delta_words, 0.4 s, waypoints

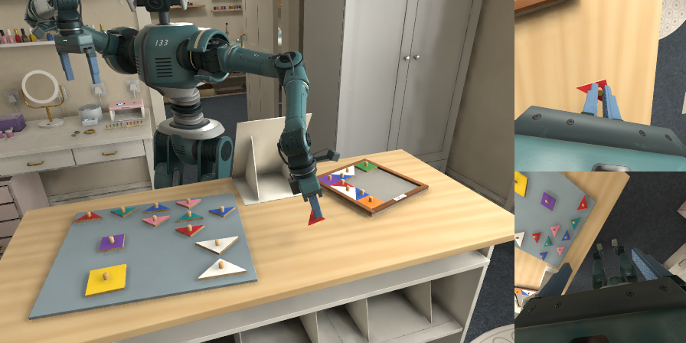R -518 208 1068, 0 100 0, -86 0 51, 110. L 139 526 808, 29 96 1, 5 0 -100, 10. Base. Camera 613, -2 45 89, 100 4 0

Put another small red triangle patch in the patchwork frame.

R right 0 L right 131 down 3 away 75 ccw 3 close 10 B500500500
